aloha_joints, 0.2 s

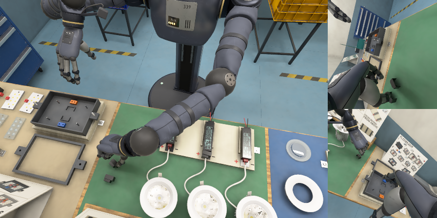R joints 80 59 -51 126 70 -100 57, 473 -240 206, 0 0 -100, 100 0 0, 96, tips 15 -12 123, 21 106 124, 4 106 125, -13 107 122, -28 104 102. L joints 77 1 -56 39 89 -70 -93, 702 -52 67, 43 -16 -89, 35 94 0, 25, tips 15 -19 124, 15 -74 125, 6 -44 74, -10 -40 66, -21 -39 60. Torso joints 570. Camera 805 194 698, -46 -20 -86, -34 94 -4
[1.339, 0.025, -0.971, 0.688, 1.555, -1.222, -1.617, 0.26, 0.015, -0.019, 0.124, 0.015, -0.074, 0.125, 0.006, -0.044, 0.074, -0.010, -0.040, 0.066, -0.021, -0.039, 0.060, 1.402, 1.033, -0.887, 2.198, 1.226, -1.750, 0.995, 1.00, 0.015, -0.012, 0.123, 0.021, 0.106, 0.124, 0.004, 0.106, 0.125, -0.013, 0.107, 0.122, -0.028, 0.104, 0.102, 0.570]

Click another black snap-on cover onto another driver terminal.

[1.321, 0.002, -0.968, 0.653, 1.545, -1.187, -1.660, 0.26, 0.015, -0.019, 0.124, 0.015, -0.074, 0.125, 0.006, -0.044, 0.073, -0.010, -0.041, 0.065, -0.021, -0.039, 0.060, 1.402, 1.033, -0.887, 2.198, 1.226, -1.750, 0.996, 1.00, 0.015, -0.012, 0.123, 0.021, 0.106, 0.124, 0.004, 0.106, 0.125, -0.013, 0.107, 0.122, -0.028, 0.104, 0.102, 0.570]
